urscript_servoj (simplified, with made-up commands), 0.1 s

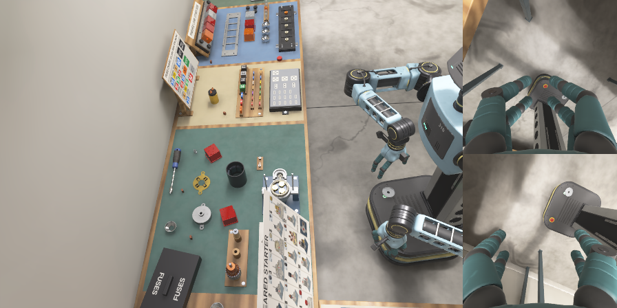R joints 95 6 -80 112 -81 98 83, 288 59 861, 0 0 -100, -92 -39 1, 101, tips 19 -58 131, 19 59 132, -19 59 131, -19 -59 132. L joints 104 83 -90 114 -81 99 -31, 402 366 862, 1 -6 -100, 46 -89 5, 25, tips 19 21 132, 19 -20 131, -19 -20 131, -19 20 131. Torso joints 517. Base. Camera 779 821 2124, 7 -60 -80, -98 9 -16
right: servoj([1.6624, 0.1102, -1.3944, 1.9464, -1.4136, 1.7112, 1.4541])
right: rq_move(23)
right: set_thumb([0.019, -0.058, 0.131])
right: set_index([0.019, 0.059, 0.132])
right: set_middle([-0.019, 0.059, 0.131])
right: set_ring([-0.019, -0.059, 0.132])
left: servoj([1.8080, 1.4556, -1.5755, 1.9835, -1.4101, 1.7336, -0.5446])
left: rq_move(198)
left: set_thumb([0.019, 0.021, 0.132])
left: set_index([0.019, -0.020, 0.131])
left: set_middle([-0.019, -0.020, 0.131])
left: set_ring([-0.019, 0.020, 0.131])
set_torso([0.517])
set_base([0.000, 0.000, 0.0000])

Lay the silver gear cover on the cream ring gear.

right: servoj([1.5823, 0.2309, -1.4805, 2.0892, -1.5111, 1.6489, 1.3464])
right: rq_move(63)
right: set_thumb([0.019, -0.047, 0.131])
right: set_index([0.019, 0.049, 0.132])
right: set_middle([-0.019, 0.048, 0.131])
right: set_ring([-0.019, -0.049, 0.132])
left: servoj([1.7201, 1.5514, -1.6145, 2.0587, -1.2848, 1.4623, -0.6465])
left: rq_move(96)
left: set_thumb([0.019, 0.043, 0.131])
left: set_index([0.019, -0.043, 0.131])
left: set_middle([-0.019, -0.043, 0.131])
left: set_ring([-0.019, 0.043, 0.131])
set_base([0.000, 0.000, 0.0001])
